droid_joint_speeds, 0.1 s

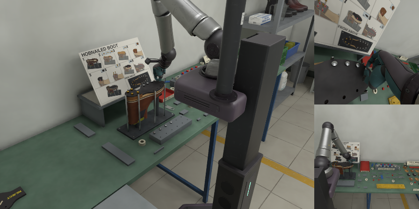R joints -3 58 -23 112 -12 -26 36, 523 -151 217, 4 -2 -100, 89 -45 4, 1, tips 17 35 105, 18 57 107, 7 45 63, -10 43 57, -22 42 51. Torso joints 940. Base. Camera -424 847 846, 60 -63 -49, -73 -69 0

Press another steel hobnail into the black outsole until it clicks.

[0.00, -0.10, 0.00, 0.04, -0.03, 0.05, -0.01, 1.00, -0.010, -0.120, 0.081, -0.020, 0.119, 0.091, 0.000, 0.000, 0.000, 0.000, 0.000, 0.000, 0.000, 0.000, 0.000, 0.001, 0.000, 0.000, 0.00]
